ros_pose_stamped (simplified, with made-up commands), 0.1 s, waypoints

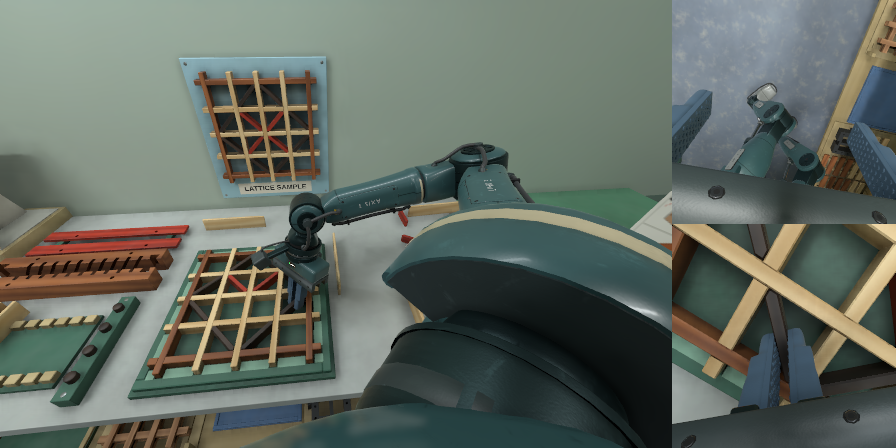R 358 -259 35, 0 25 -97, 100 0 1, 9. L 308 388 147, 0 0 -100, 72 -69 0, 110. Base. Head -50 38. Camera 83 -66 496, 51 -60 -61, -77 -64 0
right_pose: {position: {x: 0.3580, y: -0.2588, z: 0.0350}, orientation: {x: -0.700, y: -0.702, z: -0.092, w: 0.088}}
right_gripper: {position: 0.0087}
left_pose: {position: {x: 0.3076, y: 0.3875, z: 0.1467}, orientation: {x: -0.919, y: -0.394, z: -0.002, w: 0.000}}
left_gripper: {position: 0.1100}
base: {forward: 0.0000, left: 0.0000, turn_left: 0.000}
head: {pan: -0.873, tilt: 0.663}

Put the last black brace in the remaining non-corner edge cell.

right_pose: {position: {x: 0.3580, y: -0.2588, z: 0.0310}, orientation: {x: -0.698, y: -0.705, z: -0.086, w: 0.088}}
right_gripper: {position: 0.0207}
left_pose: {position: {x: 0.3075, y: 0.3865, z: 0.1472}, orientation: {x: -0.919, y: -0.394, z: -0.003, w: -0.001}}
base: {forward: 0.0002, left: 0.0003, turn_left: 0.000}
head: {pan: -0.863, tilt: 0.663}
